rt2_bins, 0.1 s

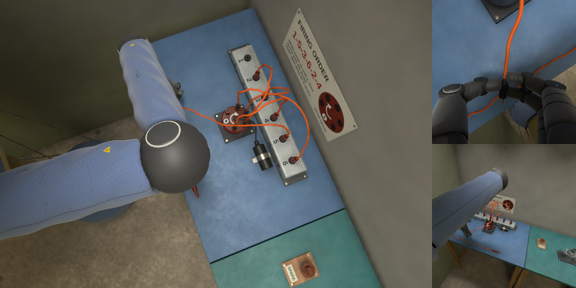R 678 -96 73, 16 -19 -97, -71 -71 2, 6, tips 0 -15 157, 15 12 160, -15 15 159. Base. Camera 651 -466 1121, 9 15 -98, 88 -48 0

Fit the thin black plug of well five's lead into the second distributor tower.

0 129 127 135 130 126 141 255 128 128 128 128 128 128 128 128 128 128 128 128
